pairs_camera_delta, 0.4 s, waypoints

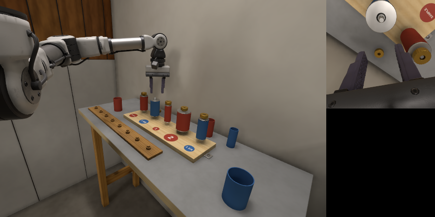R -31 -89 744, -4 92 39, -99 1 -13, 44. Base. Camera 327, 4 -94 -35

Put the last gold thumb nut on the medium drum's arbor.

position x=+6 y=+9 z=+56 rotation rx=+1.7 ry=+16.6 rz=+6.1
